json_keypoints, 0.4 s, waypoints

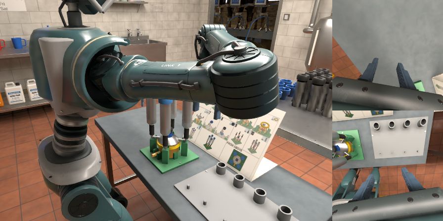R 300 -280 334, 0 0 -100, 17 -99 0, 68. L 369 330 134, 0 0 -100, 79 -62 0, 46. Base. Camera -132 -722 601, 50 76 -40, 84 -55 1
{"right": {"points": [300.1, -280.0, 454.3, 293.0, -236.9, 334.3, 307.4, -323.2, 334.3]}, "left": {"points": [369.7, 330.0, 254.3, 395.4, 309.0, 134.3, 343.3, 350.2, 134.4]}, "base": [0.0, 0.0, 0.000]}

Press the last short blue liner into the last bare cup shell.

{"done": true}
